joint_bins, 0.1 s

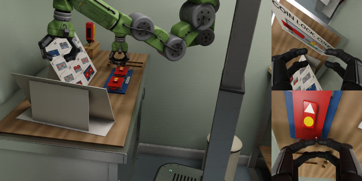R joints -20 -3 66 50 110 145 114, 527 -89 52, 8 -19 -98, 92 40 0, 3, tips 18 -9 131, 18 9 131, -18 6 130, -18 -6 130. L joints 39 39 69 13 118 151 -61, 522 559 265, 11 9 -99, 75 65 14, 45, tips 18 31 131, 18 -30 131, -18 -30 131, -18 29 130. Torso joints 742. Base. Camera -54 1448 621, 26 -87 -41, -95 -32 6

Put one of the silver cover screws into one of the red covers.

128 128 127 129 129 127 129 0 128 128 128 128 128 128 128 128 128 128 128 128 128 128 128 128 128 128 128 90 128 128 128 128 128 128 128 128 128 128 128 128 128 128 128 128
